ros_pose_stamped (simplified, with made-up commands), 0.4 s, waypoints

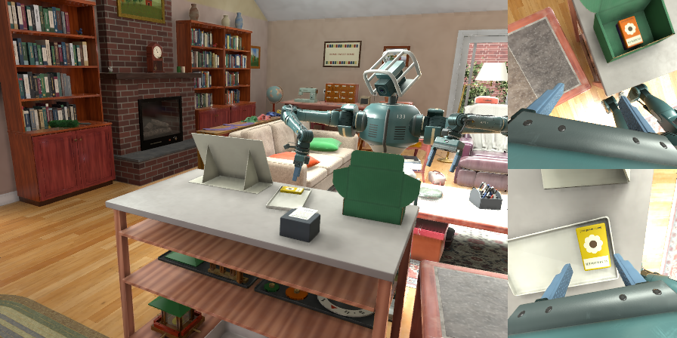R 412 -367 89, 4 -17 -98, -98 -18 -1, 76. L 367 266 212, 30 -20 -93, -56 -83 0, 100. Base. Camera 2139 258 608, -86 -43 -26, -45 89 2
right_pose: {position: {x: 0.4121, y: -0.3667, z: 0.0885}, orientation: {x: 0.766, y: -0.637, z: 0.070, w: 0.052}}
right_gripper: {position: 0.0760}
left_pose: {position: {x: 0.3665, y: 0.2661, z: 0.2124}, orientation: {x: 0.939, y: -0.291, z: 0.177, w: 0.052}}
left_gripper: {position: 0.1002}
base: {forward: 0.0000, left: 0.0000, turn_left: 0.000}

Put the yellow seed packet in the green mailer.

right_pose: {position: {x: 0.4088, y: -0.3581, z: 0.0189}, orientation: {x: 0.746, y: -0.660, z: 0.068, w: 0.055}}
left_pose: {position: {x: 0.3668, y: 0.2663, z: 0.2121}, orientation: {x: 0.939, y: -0.291, z: 0.177, w: 0.052}}
base: {forward: -0.0001, left: 0.0000, turn_left: 0.000}
